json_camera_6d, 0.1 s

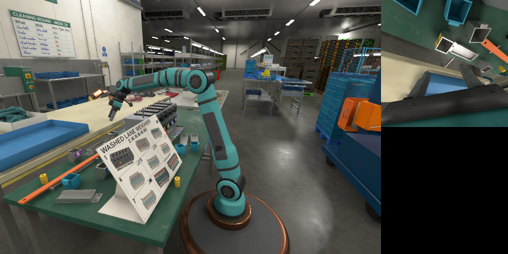R -530 -63 1208, -44 89 10, 46 32 -83, 72. Base. Camera 531, 2 -94 -34
{"arm": {"position": [-0.530, -0.063, 1.208], "rotation": [0.774, 0.316, 0.548, 0.459, 0.315, -0.830], "gripper": 0.072}, "base": [0.000, 0.000, 0.000]}

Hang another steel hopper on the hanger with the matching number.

{"arm": {"position": [-0.528, -0.037, 1.215], "rotation": [0.555, 0.273, 0.786, 0.753, 0.236, -0.614], "gripper": 0.072}, "base": [0.000, 0.000, 0.000]}
